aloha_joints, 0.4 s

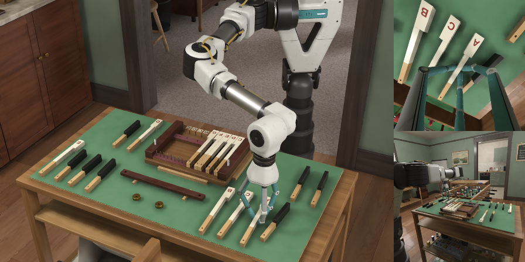R joints 90 35 -96 75 89 -84 -21, 699 -259 23, -1 -3 -100, 48 88 -3, 11, tips 0 -15 199, 8 7 198, -8 7 199. Torso joints 344. Base. Camera 1845 -456 1072, -84 2 -54, 4 100 -3
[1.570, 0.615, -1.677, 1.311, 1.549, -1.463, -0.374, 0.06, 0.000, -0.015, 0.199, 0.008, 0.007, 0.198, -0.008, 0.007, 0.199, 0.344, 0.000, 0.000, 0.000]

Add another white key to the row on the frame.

[1.584, 0.619, -1.671, 1.317, 1.557, -1.480, -0.374, 0.00, 0.000, 0.001, 0.194, -0.006, -0.004, 0.191, 0.007, -0.004, 0.191, 0.344, 0.000, 0.000, 0.000]
